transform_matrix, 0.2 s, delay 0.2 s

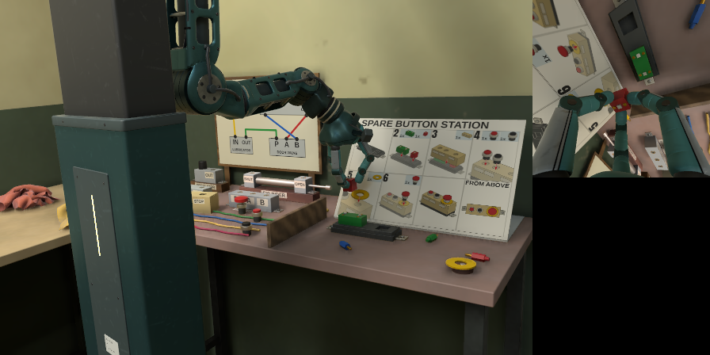R 404 -67 107, 21 0 -98, -67 72 -15, 23, tips 0 -21 151, 16 9 151, -17 10 152. Base. Camera -522 -747 366, 68 70 -21, 71 -71 -6
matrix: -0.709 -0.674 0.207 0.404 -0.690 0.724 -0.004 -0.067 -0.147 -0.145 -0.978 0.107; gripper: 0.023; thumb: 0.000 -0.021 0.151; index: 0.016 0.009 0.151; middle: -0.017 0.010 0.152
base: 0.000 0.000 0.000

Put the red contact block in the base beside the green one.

matrix: -0.718 -0.672 0.182 0.383 -0.678 0.734 0.038 -0.152 -0.159 -0.096 -0.983 0.081; gripper: 0.008; thumb: 0.000 -0.014 0.148; index: 0.008 0.004 0.147; middle: -0.007 0.002 0.147
